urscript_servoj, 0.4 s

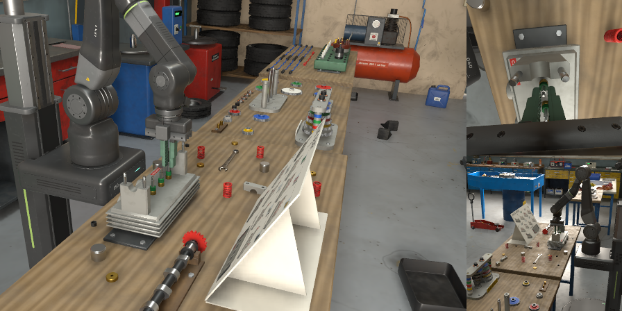R joints 7 20 117 0 44 82, 358 -106 929, 0 0 -100, 100 1 0, 10. Torso joints 445. Base. Camera 797 -1052 1400, -25 88 -40, 96 29 5
servoj([0.1305, 0.3404, 2.0414, -0.0059, 0.7597, 1.4359])
rq_move(232)
set_torso([0.445])
set_base([0.000, 0.000, 0.0000])

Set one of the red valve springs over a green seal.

servoj([0.0746, 0.2202, 1.8818, -0.0018, 1.0312, 1.4883])
rq_move(157)
